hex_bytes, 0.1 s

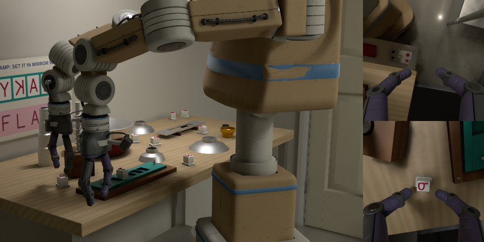R -326 439 1452, 0 100 1, 64 1 -77, 39, tips 0 -28 146, 0 28 146. L -182 413 1150, 0 100 0, -36 0 -93, 41, tips 0 29 146, 0 -28 146. Base. Camera 1280, 0 21 98, 100 -1 0

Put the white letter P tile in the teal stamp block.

80C80184F7E580181DB0B800800800800800800800800800800800800ACF800800800800800800800800800
